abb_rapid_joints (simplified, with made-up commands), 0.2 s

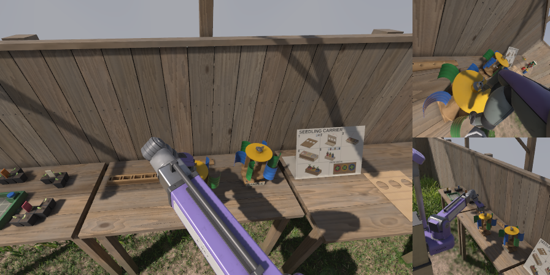R joints -30 99 51 -37 -99 88, 567 172 263, 0 1 -100, 45 -89 -1, 29, tips 15 15 122, 14 83 123, 7 36 87, -9 32 78, -18 32 70. Torso joints 704. Base. Camera 40 159 875, 77 -12 -63, -15 -99 0
MoveAbsJ [-30.1,98.8,51.2,-37.1,-99.1,87.6], v10, fine, tool0;
g_MoveTo 29.2;
Set_thumb [14.7,15.2,122.3];
Set_index [14.0,82.7,122.9];
Set_middle [6.6,36.1,86.9];
Set_ring [-8.9,31.7,78.3];
Set_little [-18.3,32.0,70.2];
Set_torso [703.6];
Set_base [0.0,0.0,0.0];

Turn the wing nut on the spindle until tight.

MoveAbsJ [-29.8,98.5,67.7,-36.9,-98.6,87.6], v400, fine, tool0;
g_MoveTo 26.7;
Set_thumb [14.8,15.4,122.3];
Set_index [14.7,78.3,123.0];
Set_middle [6.4,36.0,86.5];
Set_ring [-9.0,31.5,77.6];
Set_little [-18.0,31.9,70.3];
Set_base [0.0,-0.1,0.0];
